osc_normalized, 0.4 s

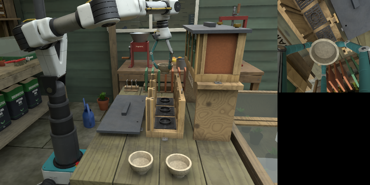R 647 17 243, 9 -1 -100, -47 88 -5, 72, tips 0 -41 199, 37 22 199, -37 21 199. Base. Camera 607 -1057 500, -10 93 -36, 100 9 -2

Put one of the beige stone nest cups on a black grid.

[0.002, -0.006, -0.572, 0.000, 0.000, 0.000, 0.35, 0.000, 0.000, 0.000, 0.000, 0.000, 0.000, 0.000, 0.000, 0.000, 0.000, 0.000, 0.000]
